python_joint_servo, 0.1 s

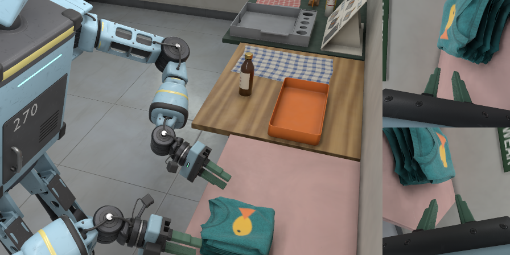R joints 56 39 -67 105 -18 -45 -9, 588 -133 899, 92 26 -30, 32 -1 95, 37. L joints 87 32 -107 103 -14 -66 18, 590 106 899, 94 -14 -32, -32 1 -95, 25. Torso joints 468. Base. Camera 791 -704 1703, -28 75 -60, 94 35 0
right.servo_j([0.982, 0.676, -1.168, 1.837, -0.314, -0.784, -0.157])
right.gripper.move(0.037)
left.servo_j([1.527, 0.563, -1.869, 1.805, -0.249, -1.144, 0.322])
left.gripper.move(0.025)
torso.move(0.468)
base.move(0.000, 0.000, 0.000)

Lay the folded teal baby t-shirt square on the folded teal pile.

right.servo_j([1.013, 0.732, -1.178, 1.958, -0.182, -0.871, -0.210])
right.gripper.move(0.070)
left.servo_j([1.566, 0.612, -1.854, 1.929, -0.144, -1.187, 0.258])
left.gripper.move(0.065)
